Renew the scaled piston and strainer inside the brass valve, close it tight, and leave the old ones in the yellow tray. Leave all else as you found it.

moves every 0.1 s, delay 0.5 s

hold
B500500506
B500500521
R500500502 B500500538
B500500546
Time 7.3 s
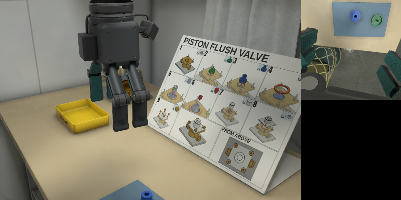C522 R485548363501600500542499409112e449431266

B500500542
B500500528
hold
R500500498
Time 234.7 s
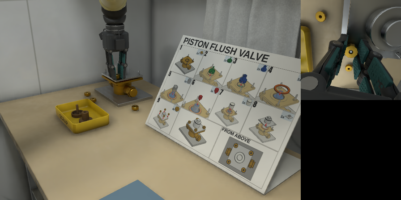C522 R470578513500600500594500534022e469477401

R500499500499554499500
R500499500499554499500e482485510
R500499500499554499500
R500499500499554500500
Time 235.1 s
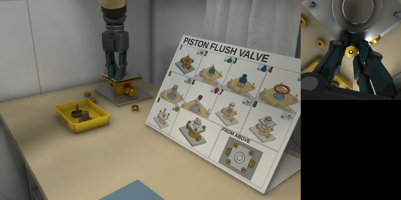C522 R470578513500600500588500453022e463470405

R500499500499545499500e481488510
R500499500499524499500
R501499500500507500500
hold
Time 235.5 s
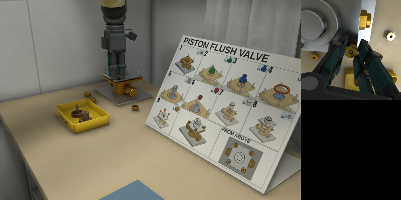C522 R470578513500600500525500403022e456463409

hold
R500499500500497500510
R500498499500491500508
R500499499500473500500
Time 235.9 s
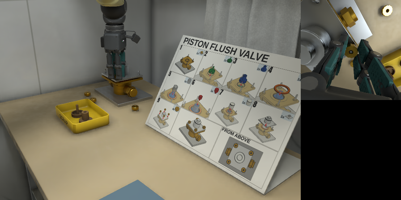C522 R470578513500600500473500404022e449459413

R499500500500454500500e518512490
R500501500500447500500
R500500500500446500500e520516489
R499499500501446500500
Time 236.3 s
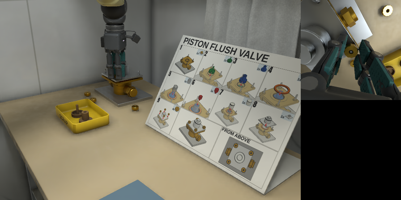C522 R470578513500600500476500403032e449459413

R500500500500446500500
R500500500500446500500e516517492
R500500500500446500500
R500500500500446500500e515518492
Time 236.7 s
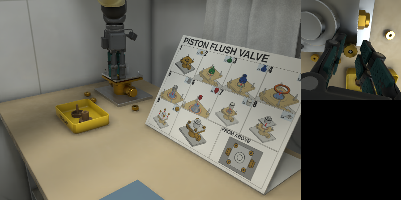C522 R470578513500600500542499409030e456463409

R499500500501446500500
R499501500500447501500
R500500500500449500500e510515495
R500500500500449500500
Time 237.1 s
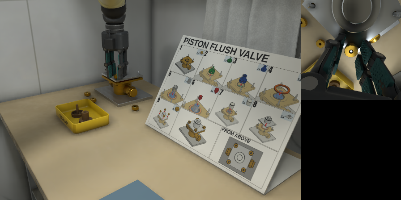C522 R470577513501600500596499471030e463470405

R500500500501448500500e509514495
R500500500501448500500
R500500500500449500500e507514496
R499500500500449500500
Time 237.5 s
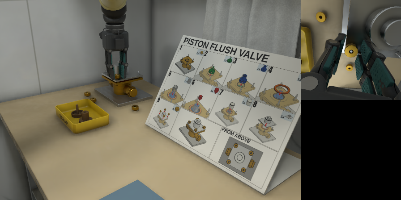C522 R470577513500600499586500550030e469477401

R499501500500448500500e506513496
R500499500500448500500
R500500500500449500500e505512497
R500499500501449500500
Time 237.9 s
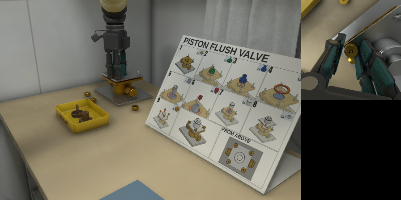C522 R471577513501600500525500597030e473483399

R500500500501449500500e507517496
R499500500500458500500e506518497
R500501500500479500500
R500500501500496500488
